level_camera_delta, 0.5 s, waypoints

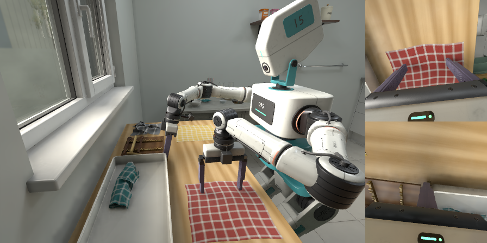R -86 456 802, -21 98 -4, 10 -2 -100, 0. L 130 461 572, 0 100 0, 100 0 10, 126. Base. Camera 485, -1 34 94, 100 1 0

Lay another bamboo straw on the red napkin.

R510502501499499499502 L500500500502500500500 B500500500
